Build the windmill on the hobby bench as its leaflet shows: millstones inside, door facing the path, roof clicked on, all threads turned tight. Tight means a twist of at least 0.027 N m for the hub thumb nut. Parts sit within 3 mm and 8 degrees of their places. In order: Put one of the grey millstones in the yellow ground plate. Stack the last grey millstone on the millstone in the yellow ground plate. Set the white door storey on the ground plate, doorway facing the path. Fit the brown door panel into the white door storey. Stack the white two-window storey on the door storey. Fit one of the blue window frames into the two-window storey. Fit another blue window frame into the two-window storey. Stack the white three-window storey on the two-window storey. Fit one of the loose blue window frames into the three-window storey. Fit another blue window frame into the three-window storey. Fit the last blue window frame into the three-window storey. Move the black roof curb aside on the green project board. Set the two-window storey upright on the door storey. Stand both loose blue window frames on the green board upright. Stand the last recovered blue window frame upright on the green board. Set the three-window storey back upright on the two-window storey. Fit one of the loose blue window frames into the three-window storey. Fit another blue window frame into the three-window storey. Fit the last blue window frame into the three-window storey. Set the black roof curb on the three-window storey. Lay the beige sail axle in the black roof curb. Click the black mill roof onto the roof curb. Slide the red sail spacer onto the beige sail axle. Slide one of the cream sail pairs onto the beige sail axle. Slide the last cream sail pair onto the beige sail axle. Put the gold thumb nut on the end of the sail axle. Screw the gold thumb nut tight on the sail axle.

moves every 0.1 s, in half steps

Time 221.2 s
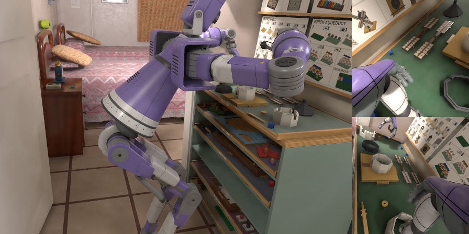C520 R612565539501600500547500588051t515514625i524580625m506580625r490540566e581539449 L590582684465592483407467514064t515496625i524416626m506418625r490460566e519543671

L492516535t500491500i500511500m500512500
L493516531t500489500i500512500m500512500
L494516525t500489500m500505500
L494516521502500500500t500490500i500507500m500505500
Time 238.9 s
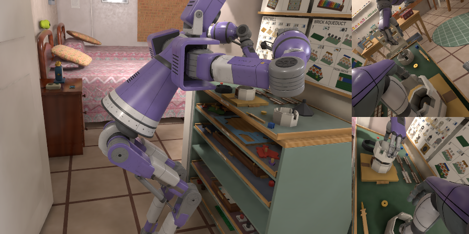C520 R612565539501600500547500588051t515514625i524580625m506580625r490540566e582539449 L597571609500600501469499595092t515505625i523397625m507398626r490457556e527530666

hold
hold
hold
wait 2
L500508502500500498500
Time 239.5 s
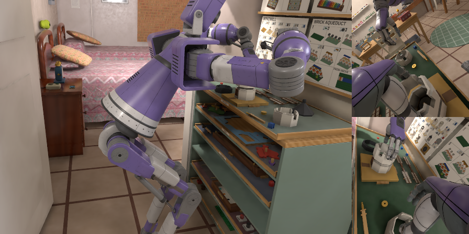C520 R612565539501600500547500588051t515514625i524580625m506580625r490540566e582539449 L597573609500600500470500595092t515505625i523397625m507398626r490457556e528530666

L501516504
L501516504
L502510502
L500508500500502500500
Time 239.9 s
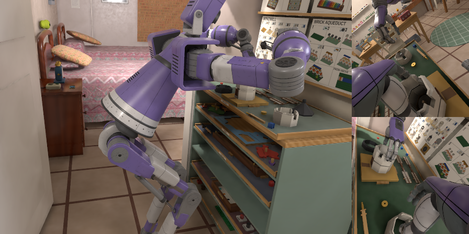C520 R612565539501600500547500588051t515514625i524580625m506580625r490540566e582539449 L597575610501600500470500595092t515505625i523397625m507398626r490457556e527532667

L500508500
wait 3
Lt500492501i500504501m499505500
Lt501500500i500501500m500501500
Lt500501500i500499500m500499500
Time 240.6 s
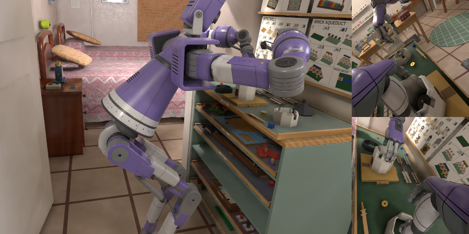C520 R612565539501600500547500588051t515514625i524580625m506580625r490540566e582539449 L597576610501600500471500596094t515507624i523396625m507398625r490457556e527532667

L500498500t500501500i500498499m500498500
L498480500t500501500i500498499m500498500
L500462502500496500500
L504458511500480500500m500499500e486476502
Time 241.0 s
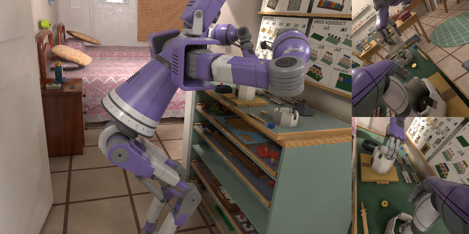C520 R612565539501600500547500588051t515514625i524580625m506580625r490540566e582539449 L597571610501600500468500595096t515508624i524394624m507396625r490457556e527531667

L508464524500464500500t500502500i500501501r500501504
L512474538500450500500r500501505
L514482549500442500500r500501505
L517486554500438500500t500501500r500501506
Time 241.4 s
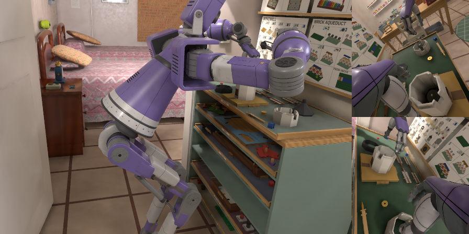C520 R612565539501600500547500588051t515514625i524580625m506580625r490540566e582539449 L600566619500600501436500577096t515510624i524395625m507395625r490459561e521528668

L517488554500438500500r500501505e466486507
L513492543500444500500r500501504
L509494532500454500500
L505496517500472500500
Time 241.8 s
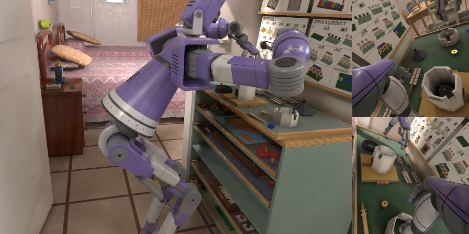C520 R612565539501600500547500588051t515514625i524580625m506580625r490540566e582539449 L602565627500600500412500548096t515511624i523395625m507395625r490460566e515526670

hold
hold
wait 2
R502500500
hold
